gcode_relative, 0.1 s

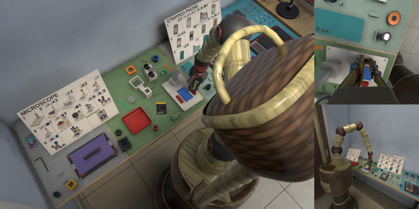R 372 -318 850, 0 1 -100, -100 -7 0, 15. Base. Camera 42 404 2092, 29 -35 -89, -73 -68 3

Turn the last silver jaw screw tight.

G91 G1 X1.0 Y0.8 Z0.2 A-0.2 B0.1 C12.9 S14.9
